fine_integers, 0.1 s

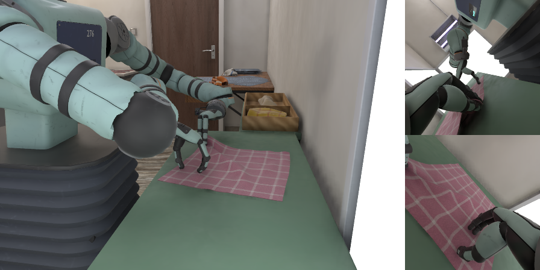R 354 2 13, 1 0 -100, 99 -15 1, 35, tips 14 15 104, 18 63 105, 3 63 105. L 355 166 22, -9 -53 -84, 14 83 -54, 0, tips 10 -34 105, 18 -41 105, 1 -42 107. Base. Camera 489 -668 297, -15 95 -29, 99 15 -1
35415,158,1251,23719,20446,163,3546,1381,1532,10383,1775,6349,10540,341,6326,10526,35486,16603,2172,-2405,-29625,8690,0,958,-3450,10544,1776,-4113,10517,103,-4227,10675,0,0,0

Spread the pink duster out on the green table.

35449,119,1092,23716,20449,154,3657,1261,1420,10469,1772,6338,10541,342,6426,10526,35726,17009,2120,-2608,-29564,8794,0,1491,-5796,9598,1599,-2667,9873,376,-3284,10148,-1,-9,1
